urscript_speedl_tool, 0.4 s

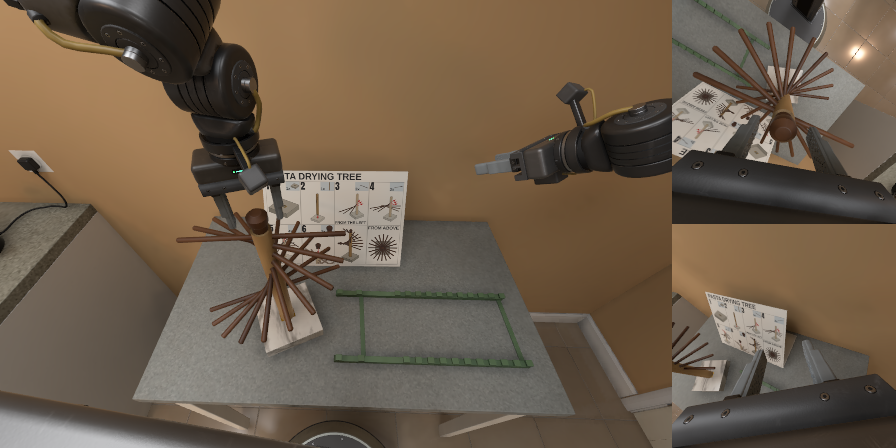R 306 319 444, -40 64 65, 85 0 53, 51. L -132 323 309, 0 100 0, -96 0 -28, 65. Base. Head 8 48. Camera 746, 0 74 67, 100 0 0

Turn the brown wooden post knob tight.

speedl(in_tool([0.000, 0.000, 0.000, 0.00, 0.00, 0.00]), a=5) # right
rq_move(138) # right
speedl(in_tool([0.062, 0.044, -0.093, -0.11, 0.10, -0.21]), a=5) # left
rq_move(103) # left
set_base([0.000, 0.000, 0.000])
set_head([0.00, 0.00])
